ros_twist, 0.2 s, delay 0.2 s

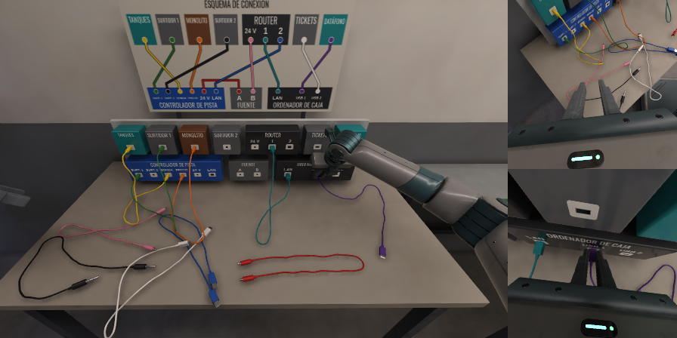R 809 -260 73, 55 1 -83, 1 -100 -1, 16. L 499 550 246, 47 -33 -82, -57 -82 0, 30. Base. Head 0 36. Camera 137 1 590, 81 0 -59, 0 -100 0

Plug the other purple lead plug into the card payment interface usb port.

right_twist: {linear: {x: 0.000, y: 0.000, z: 0.000}, angular: {x: 0.00, y: 0.00, z: 0.00}}
right_gripper: {position: 0.030}
left_twist: {linear: {x: -0.002, y: 0.000, z: 0.001}, angular: {x: 0.00, y: 0.00, z: 0.00}}
left_gripper: {position: 0.030}
cmd_vel: {linear: {x: 0.000, y: 0.000}, angular: {z: 0.00}}
head: {pan: 0.00, tilt: 0.00}
